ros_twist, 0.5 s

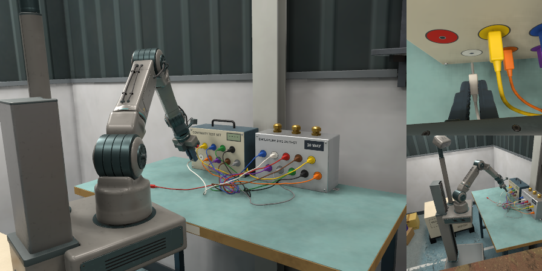R 606 395 70, 48 10 -87, 21 -98 0, 11. Base. Camera -335 -818 450, 63 76 -18, 77 -64 -4

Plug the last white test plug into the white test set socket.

twist: {linear: {x: 0.018, y: 0.004, z: 0.007}, angular: {x: 0.00, y: 0.00, z: 0.00}}
gripper: {position: 0.000}
cmd_vel: {linear: {x: 0.000, y: 0.000}, angular: {z: 0.000}}
